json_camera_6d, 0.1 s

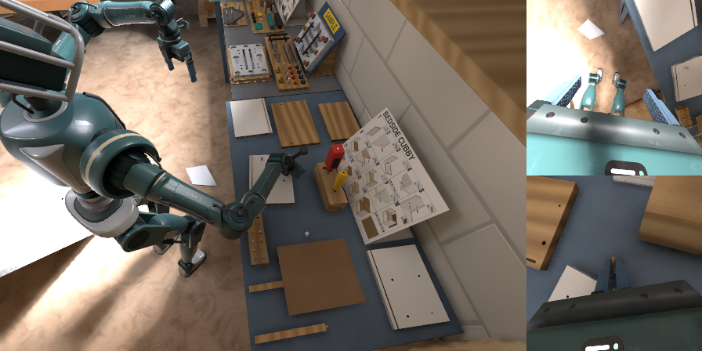R 155 -31 1056, 48 10 87, 62 66 -42, 8. L -306 -388 916, -1 53 85, 81 50 -31, 110. Base. Camera 1712, 1 -53 -85
{"right": {"position": [0.155, -0.031, 1.056], "rotation": [0.619, -0.743, -0.256, 0.621, 0.662, -0.419], "gripper": 0.008}, "left": {"position": [-0.306, -0.388, 0.916], "rotation": [0.588, -0.683, 0.434, 0.809, 0.500, -0.309], "gripper": 0.110}, "base": [0.000, 0.000, 0.000]}

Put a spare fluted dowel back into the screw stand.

{"right": {"position": [0.159, -0.025, 1.059], "rotation": [0.621, -0.742, -0.253, 0.614, 0.662, -0.430], "gripper": 0.000}, "left": {"position": [-0.304, -0.387, 0.916], "rotation": [0.588, -0.682, 0.435, 0.809, 0.501, -0.308], "gripper": 0.110}, "base": [0.000, 0.000, 0.000]}
